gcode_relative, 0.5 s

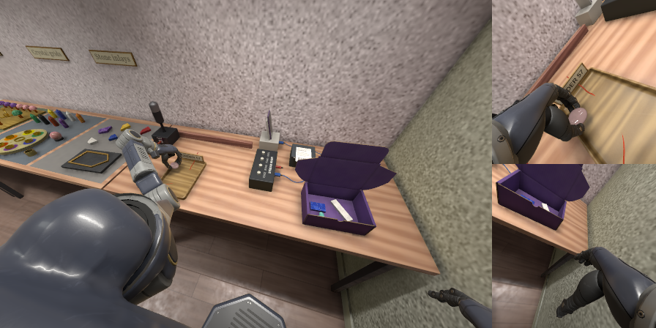R 324 -320 131, 0 0 -100, 100 0 0, 96, tips 15 -12 123, 21 106 124, 4 106 125, -13 107 122, -28 104 102. L 435 649 49, 2 0 -100, -99 13 -2, 29, tips 15 -21 125, 24 -65 126, 6 -65 125, -10 -41 62, -22 -40 56. Base. Head 30 44. Camera 104 43 627, 62 36 -70, 50 -87 0

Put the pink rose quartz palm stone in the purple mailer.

T2 G91 G1 X3.3 Y-34.5 Z76.2 A0.1 B0.0 C1.4 S14.5
